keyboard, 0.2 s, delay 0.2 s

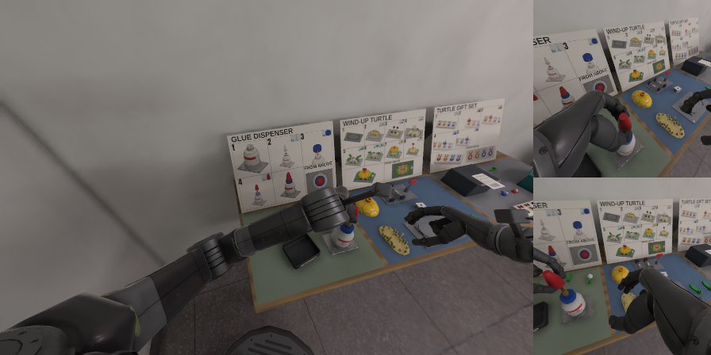R 386 426 253, -53 83 19, 34 0 94, 52, tips 15 13 125, 24 80 126, 7 80 125, -10 40 66, -21 39 60. L 235 420 302, 58 81 -4, -7 0 -100, 20, tips 14 -29 124, 25 -63 125, 6 -66 125, -10 -43 56, -22 -42 51. Base. Camera 581, -1 67 74, 100 2 0

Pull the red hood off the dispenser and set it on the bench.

R> a18 r1 w6 k3 e4 l3 x1 L> a40 f10 w4 q4 x15
